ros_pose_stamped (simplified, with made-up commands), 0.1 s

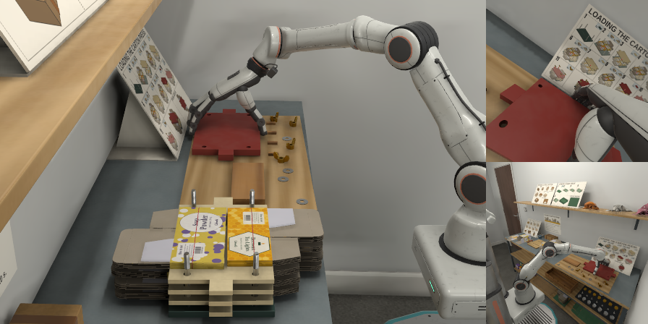R 663 -404 24, 0 5 -100, 100 -1 0, 136, tips 22 -33 165, 30 168 165, 6 168 167, -18 168 161, -39 153 142. Base. Camera 622 1372 759, 0 -91 -42, -100 0 1
pose: {position: {x: 0.6626, y: -0.4043, z: 0.0237}, orientation: {x: -0.712, y: -0.702, z: -0.018, w: 0.015}}
gripper: {position: 0.1363}
thumb: {thumb_x: 0.0218, thumb_y: -0.0329, thumb_z: 0.1650}
index: {index_x: 0.0302, index_y: 0.1680, index_z: 0.1650}
middle: {middle_x: 0.0057, middle_y: 0.1680, middle_z: 0.1670}
ring: {ring_x: -0.0176, ring_y: 0.1683, ring_z: 0.1609}
little: {little_x: -0.0392, little_y: 0.1525, little_z: 0.1422}
base: {forward: 0.0000, left: 0.0000, turn_left: 0.000}

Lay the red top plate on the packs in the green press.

pose: {position: {x: 0.6627, y: -0.4040, z: 0.0284}, orientation: {x: -0.711, y: -0.702, z: -0.017, w: 0.015}}
thumb: {thumb_x: 0.0191, thumb_y: -0.0205, thumb_z: 0.1691}
index: {index_x: 0.0302, index_y: 0.1544, index_z: 0.1705}
middle: {middle_x: 0.0066, middle_y: 0.1580, middle_z: 0.1703}
ring: {ring_x: -0.0170, ring_y: 0.1641, ring_z: 0.1627}
little: {little_x: -0.0401, little_y: 0.1560, little_z: 0.1395}
base: {forward: -0.0003, left: -0.0001, turn_left: 0.000}
